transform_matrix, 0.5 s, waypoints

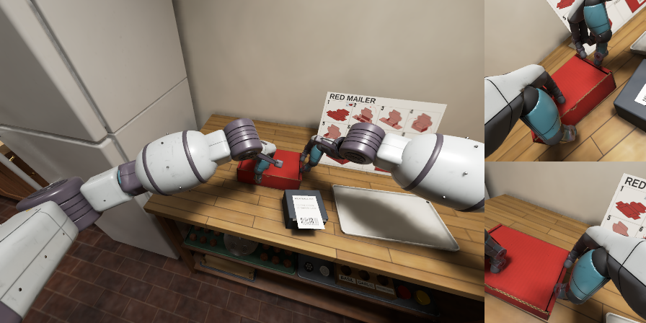R 684 -251 94, 8 31 -95, 98 -22 1, 23, tips 24 27 153, 22 87 154, 9 54 92. L 646 -90 92, 1 -1 -100, -87 49 -2, 34, tips 21 -21 153, 21 -97 155, 9 -54 93. Base. Head -2 44. Camera 189 -2 594, 72 -2 -70, -3 -100 0
right matrix: 0.206 0.975 0.079 0.684 0.924 -0.221 0.312 -0.251 0.322 0.008 -0.947 0.094; gripper: 0.023; thumb: 0.024 0.027 0.153; index: 0.022 0.087 0.154; middle: 0.009 0.054 0.092
left matrix: -0.491 -0.871 0.015 0.646 -0.871 0.491 -0.007 -0.090 -0.001 -0.016 -1.000 0.092; gripper: 0.034; thumb: 0.021 -0.021 0.153; index: 0.021 -0.097 0.155; middle: 0.009 -0.054 0.093
base: 0.000 0.000 0.000
head: -0.029 0.776

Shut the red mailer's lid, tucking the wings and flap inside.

right matrix: 0.196 0.977 0.083 0.687 0.929 -0.212 0.304 -0.249 0.315 0.017 -0.949 0.104; gripper: 0.025; thumb: 0.022 0.026 0.153; index: 0.021 0.089 0.155
left matrix: -0.492 -0.871 0.001 0.648 -0.871 0.492 -0.001 -0.091 0.000 -0.002 -1.000 0.112; gripper: 0.032; index: 0.022 -0.093 0.154
